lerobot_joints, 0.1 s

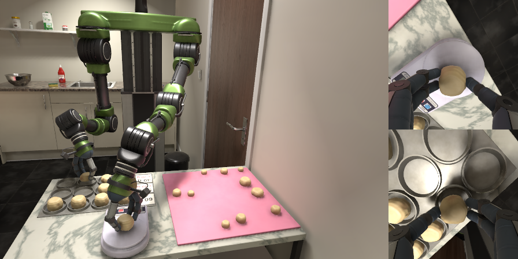R joints 18 -14 129 35 -93 126, 389 -254 43, 0 1 -100, -71 -71 -1, 41, tips 0 -29 145, 12 28 146, -12 29 146. L joints -23 53 38 14 -53 158, 750 -83 80, -1 0 -100, 77 -64 -1, 39, tips 0 28 145, 12 -28 147, -12 -28 147. Torso joints 638. Base. Camera 1361 -34 563, -92 22 -32, 22 97 4
{"right_j1.pos": 17.9, "right_j2.pos": -14.5, "right_j3.pos": 129.4, "right_j4.pos": 35.3, "right_j5.pos": -93.2, "right_j6.pos": 126.0, "right_grip.pos": 32, "right_thumb_x.pos": 0.0, "right_thumb_y.pos": -28.9, "right_thumb_z.pos": 145.2, "right_index_x.pos": 11.5, "right_index_y.pos": 28.4, "right_index_z.pos": 146.4, "right_middle_x.pos": -11.5, "right_middle_y.pos": 29.0, "right_middle_z.pos": 146.4, "left_j1.pos": -22.7, "left_j2.pos": 53.4, "left_j3.pos": 37.6, "left_j4.pos": 13.9, "left_j5.pos": -53.4, "left_j6.pos": 158.2, "left_grip.pos": 31, "left_thumb_x.pos": 0.0, "left_thumb_y.pos": 27.6, "left_thumb_z.pos": 145.2, "left_index_x.pos": 11.5, "left_index_y.pos": -28.3, "left_index_z.pos": 146.7, "left_middle_x.pos": -11.5, "left_middle_y.pos": -28.3, "left_middle_z.pos": 146.9, "t1.pos": 637.7, "forward.pos": 0.0, "left.pos": 0.0, "turn_left.pos": 0.0}

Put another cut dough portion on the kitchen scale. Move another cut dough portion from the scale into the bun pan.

{"right_j1.pos": 18.0, "right_j2.pos": -15.3, "right_j3.pos": 127.8, "right_j4.pos": 35.1, "right_j5.pos": -91.3, "right_j6.pos": 124.5, "right_grip.pos": 30, "right_thumb_x.pos": 0.0, "right_thumb_y.pos": -27.3, "right_thumb_z.pos": 144.8, "right_index_x.pos": 11.5, "right_index_y.pos": 28.3, "right_index_z.pos": 145.9, "right_middle_x.pos": -11.5, "right_middle_y.pos": 27.8, "right_middle_z.pos": 146.3, "left_j1.pos": -22.9, "left_j2.pos": 55.0, "left_j3.pos": 32.1, "left_j4.pos": 14.6, "left_j5.pos": -49.2, "left_j6.pos": 157.1, "left_grip.pos": 29, "left_thumb_x.pos": 0.0, "left_thumb_y.pos": 26.0, "left_thumb_z.pos": 144.8, "left_index_x.pos": 11.5, "left_index_y.pos": -26.8, "left_index_z.pos": 146.2, "left_middle_x.pos": -11.5, "left_middle_y.pos": -27.6, "left_middle_z.pos": 146.8, "t1.pos": 637.7, "forward.pos": -0.1, "left.pos": 0.0, "turn_left.pos": 0.0}
